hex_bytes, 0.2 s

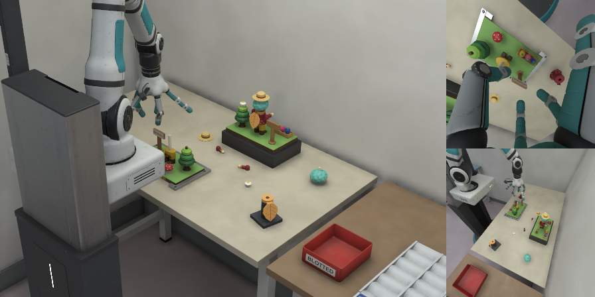R -210 1002 1881, 1 100 0, -43 0 90, 65, tips 0 -40 146, 112 -37 129, 24 33 147, -24 33 146, -112 -37 129. Base. Camera 1176, 1 51 86, 100 -2 0

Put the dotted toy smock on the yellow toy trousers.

8998EF831810804B41974800800800800800800800800800800800800800800800800800800
